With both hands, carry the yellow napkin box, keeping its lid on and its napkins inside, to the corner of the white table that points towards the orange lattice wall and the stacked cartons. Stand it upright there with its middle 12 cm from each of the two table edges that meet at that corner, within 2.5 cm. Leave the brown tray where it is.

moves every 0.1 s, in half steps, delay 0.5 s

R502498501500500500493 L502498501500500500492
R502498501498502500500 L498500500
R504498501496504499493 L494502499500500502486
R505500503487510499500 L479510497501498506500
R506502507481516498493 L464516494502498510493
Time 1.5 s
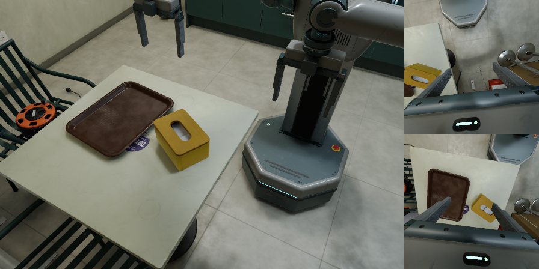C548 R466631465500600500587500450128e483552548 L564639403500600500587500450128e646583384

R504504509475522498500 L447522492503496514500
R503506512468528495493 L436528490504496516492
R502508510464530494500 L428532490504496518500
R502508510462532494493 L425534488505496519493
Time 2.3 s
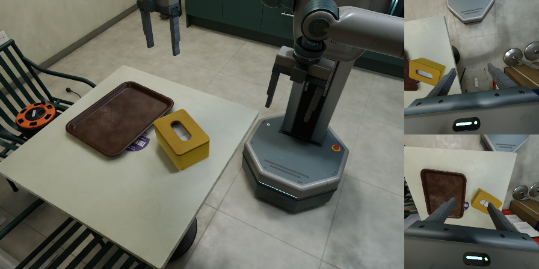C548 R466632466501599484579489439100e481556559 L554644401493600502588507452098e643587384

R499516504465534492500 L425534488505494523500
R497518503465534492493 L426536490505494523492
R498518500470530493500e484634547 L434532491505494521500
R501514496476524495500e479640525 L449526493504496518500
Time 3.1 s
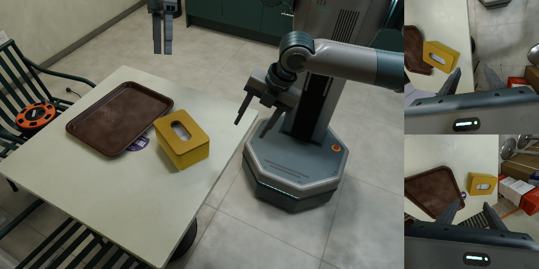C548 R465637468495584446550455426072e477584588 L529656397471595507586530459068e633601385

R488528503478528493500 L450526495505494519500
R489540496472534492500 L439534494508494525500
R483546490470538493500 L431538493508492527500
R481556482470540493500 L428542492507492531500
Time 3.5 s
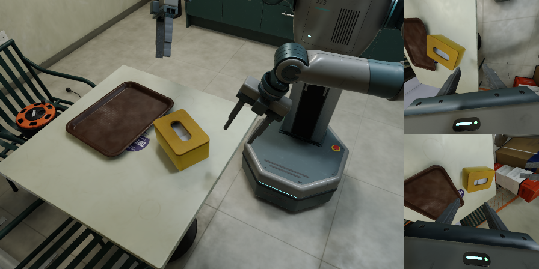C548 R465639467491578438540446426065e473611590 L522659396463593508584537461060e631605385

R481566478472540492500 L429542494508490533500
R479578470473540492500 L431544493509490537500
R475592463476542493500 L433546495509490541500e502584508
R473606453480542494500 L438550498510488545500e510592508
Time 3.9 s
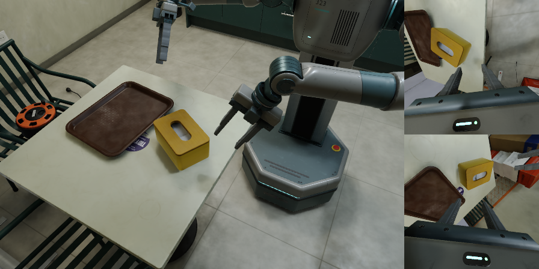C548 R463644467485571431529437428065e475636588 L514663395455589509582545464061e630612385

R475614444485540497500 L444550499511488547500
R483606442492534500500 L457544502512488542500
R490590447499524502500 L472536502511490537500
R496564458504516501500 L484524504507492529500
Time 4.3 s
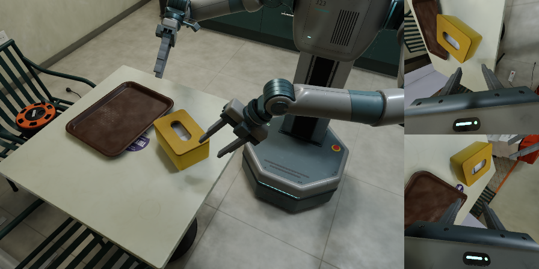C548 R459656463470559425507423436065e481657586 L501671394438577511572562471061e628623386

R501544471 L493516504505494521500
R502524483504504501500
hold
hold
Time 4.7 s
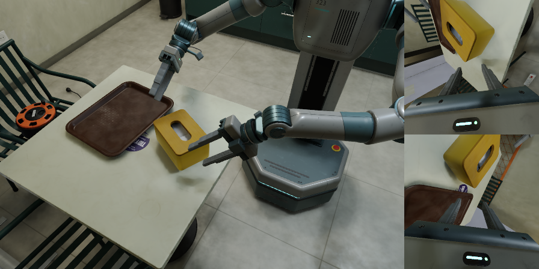C548 R454674454456554429493419443065e489676578 L491680394420560510557580480061e630638388

hold
hold
hold
hold
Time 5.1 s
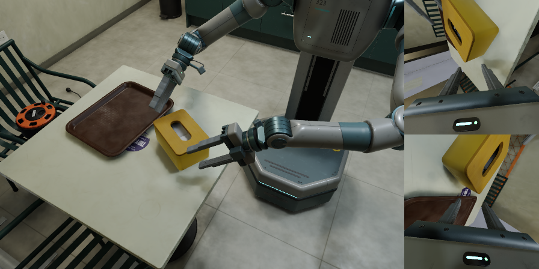C548 R454682449452556432490420441065e492684570 L490683394414550509548586484061e633647389

R504494501 L505496503
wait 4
R507500496 L501502506
R512506489 L496506511
R518514479 L490516521500502502500
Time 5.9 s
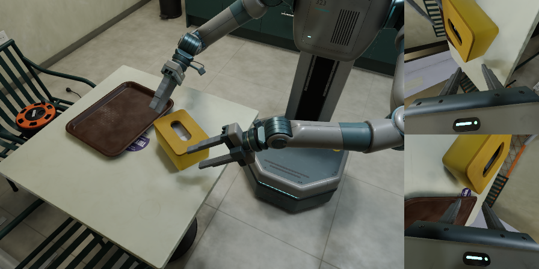C548 R454682449452556433490420441065e492684569 L490683394414550509548586484061e633647389

R522522472500502500500 L486522528
R523526468 L483526533
R525526467 L483526533
R522522470 L484522530
R521518475 L488518527
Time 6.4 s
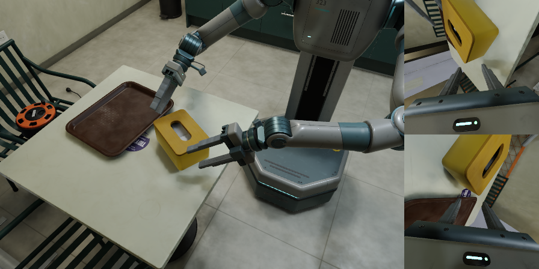C548 R455683448452556432490420441065e492684569 L489683395414550509548586484061e633648389

R517512478 L489510525
R517506478 L489506525
R514500480 L491500523
R514498482 L490498521
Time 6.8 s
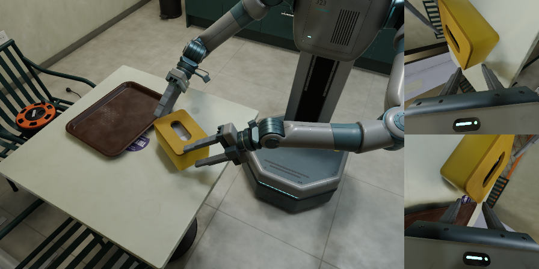C548 R459687443451556433489420441065e495689563 L486688400413549510547587483061e630651392

R514490482 L491490523
R515480484 L491480523
R513464487 L491464525
R514450489 L491448525
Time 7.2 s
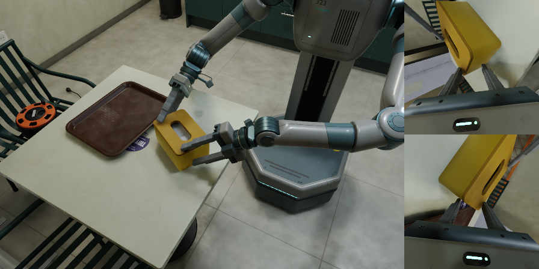C548 R461689440451556433490420441065e497692559 L484690403413549509547587483062e628653394

R514444489e481484480 L494442526
R514448489 L493446524
R511462487 L494460526
hold
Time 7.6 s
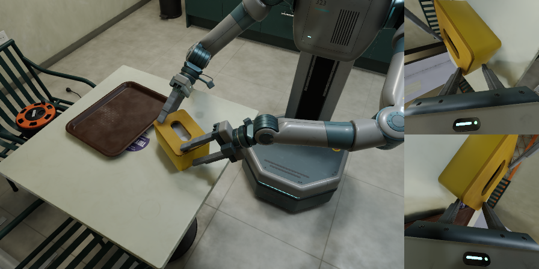C548 R461688439450557435490422439067e496692556 L484689402414551508549585482063e627652394

hold
L491490525
R514494489
hold
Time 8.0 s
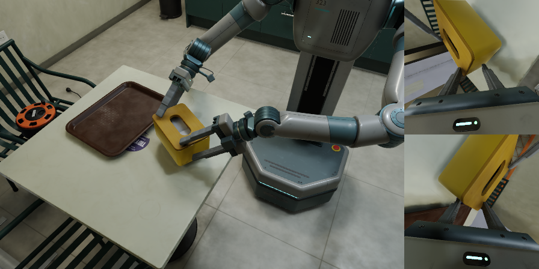C548 R461681439449557435490422438067e493689553 L484682402414551507549585482063e627648392

R511494485 L490490521
R509492477493494496500 L491490514507500504500
R503492460493490496500 L488488503507496504500
R495488442493486496500 L487486487507492504500
R485486419493480496500 L483484469505488505500
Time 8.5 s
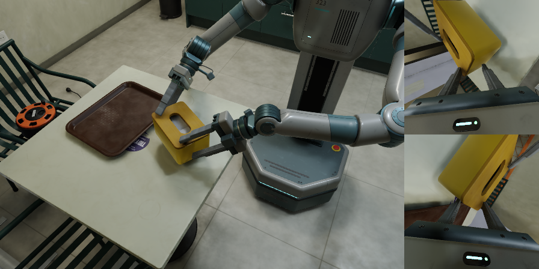C548 R461679439449557436490422438067e492688552 L484680402414551507549585482063e627647392

R478484396493474496500 L480480449505482505500
R472484379493472496500e477476427 L477480436505478505500
R470484371491470496500 L476480430505474505500
R471484367491468496500 L475484426505474505500
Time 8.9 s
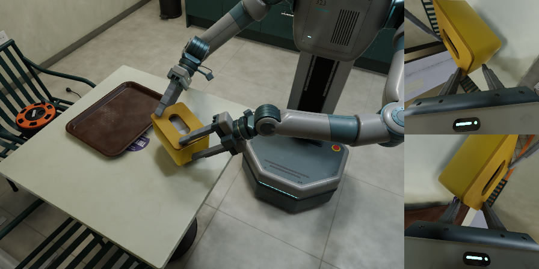C548 R460679436451557435491422438067e491687551 L484680400414551506549585483063e627647392

R471486367493468496500 L473484426505472505500
R473486367493468496500 L473484426506472507500
R473488367493468496500 L473486426506472507500
R475488366493468496500 L471488429506474507500
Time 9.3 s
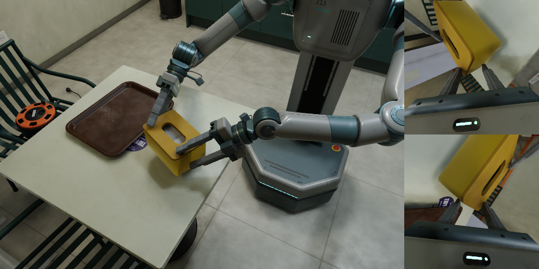C548 R455678424458558430498422437067e488684543 L482679391414551497551585487063e626646392

R478490368493468496500 L471488429503474505500
R480494367492470494500 L469492429503474505500
R480498367494470493500 L469494429503474505500
R483504373495472495500 L470500433504474507500
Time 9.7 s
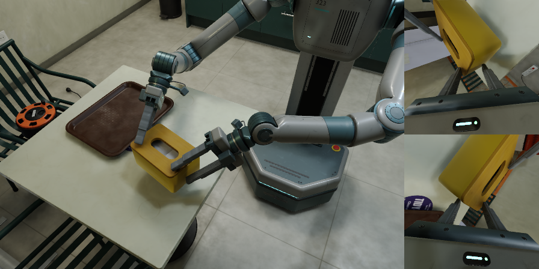C548 R448677404470558424508422438066e484678529 L480678376416551483552585496063e622645394

R488508384495474495500 L472508441504478507500
R497520406495478495500 L476518456502482508500
R504530429495484495500 L479528472502488508500
R510534453495490495500 L481532490501492506500
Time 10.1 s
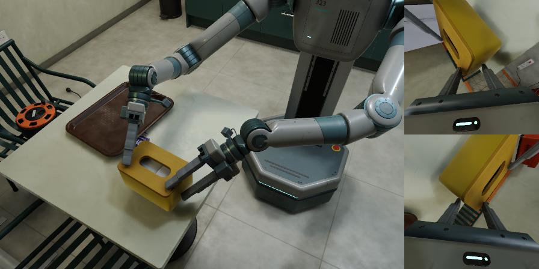C548 R440677382484558420519422440066e483669511 L477678359420551469552585505063e616643397

R516534472 L484530504
R519528483 L487524513
R522524489 L490520519
R522518491 L490514521
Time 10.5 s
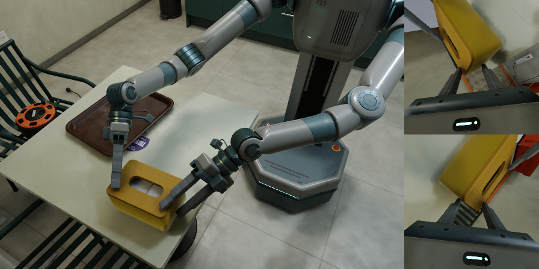C548 R435680365495558418526422443066e486657491 L474681347425551458551585512063e607641403

R522514491 L490510521
R521508493 L488504521
hold
R522500491
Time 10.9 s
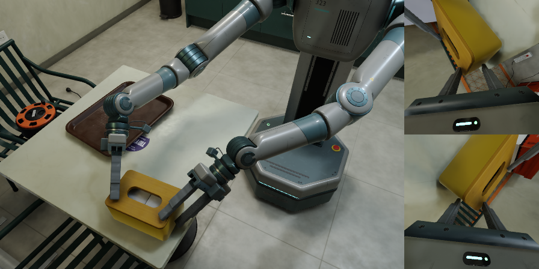C548 R434686361497557418528422444066e488654484 L473687344426551456551585514063e601642409

R522500491
hold
hold
R515498494 L498500517
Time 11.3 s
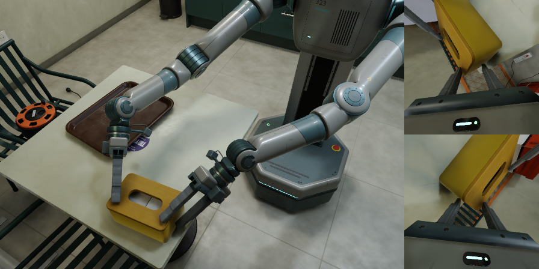C548 R434689361497557418528422445066e489654484 L473690344426551455550585513062e600643410

R505496497 L506498515
R496492501 L517492510
R485484507499498494511 L528486504503502505512
R476472520 L543474498
R469458534500500498521 L553460498503500503520
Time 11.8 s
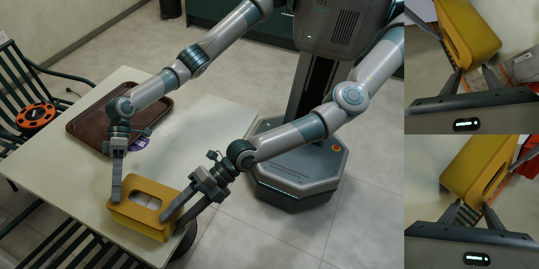C548 R434689362497557418528422445066e489654484 L473690344426550455550585513062e599643411

R470444548 L560444509
R475434559500500498518 L564432520500502500521
R484422572 L564424537
R494418579498500500513 L563418551500502500513
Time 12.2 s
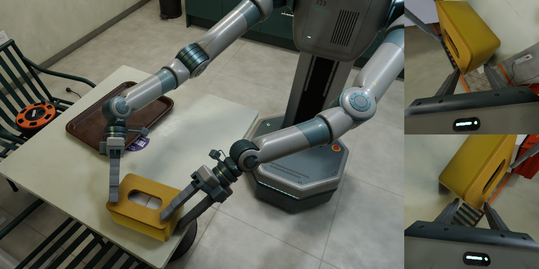C548 R432689361499556417527421446077e489652482 L475689345425549457549586514074e604645407

R506418581e461518579 L557420559
R512426577 L551424562
R517438564500498500500 L539438555500500500500
R516454550 L528454543
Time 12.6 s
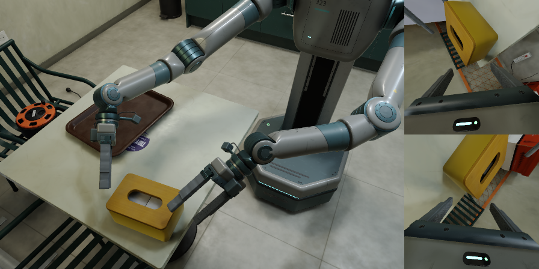C548 R427680369500556417526420446115e485649486 L484680346424549457548587514115e617646398

R513472530 L516474527
hold
L503494505
hold
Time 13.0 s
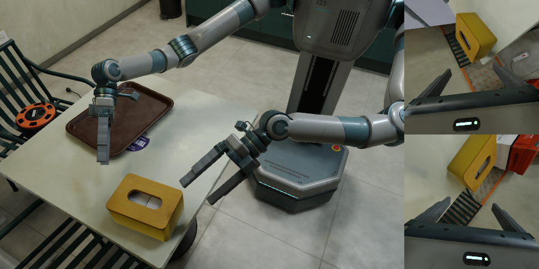C548 R426667381499556417527420446128e479653500 L493668355424549457548587514128e628645391

hold
hold
hold
hold
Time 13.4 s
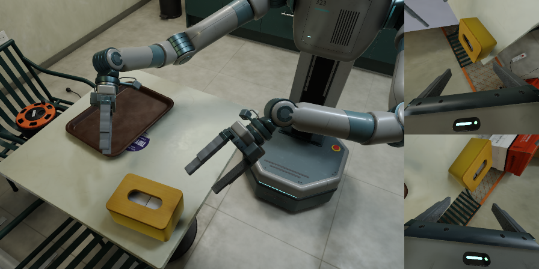C548 R428663386500556417527420446128e477654506 L496664359424549457548586514128e631644389

L502496501
hold
hold
hold
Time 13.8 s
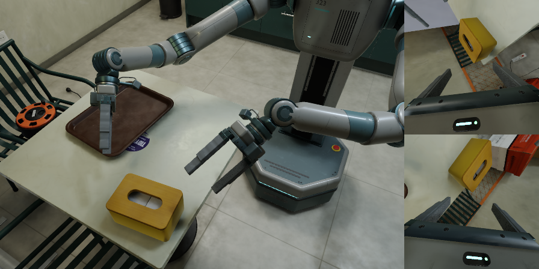C548 R428663386500556417527420446128e477654506 L495664360424549457548586514128e631643389

L502498501
hold
hold
hold
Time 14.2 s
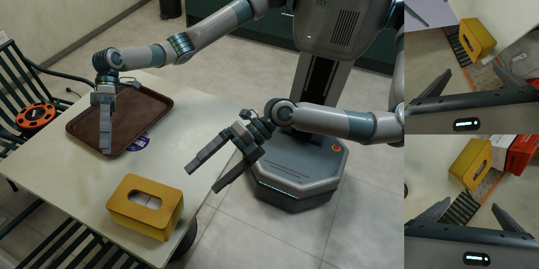C548 R428663386500556417527420446128e477654506 L495664360424549457548586514128e631643389

done
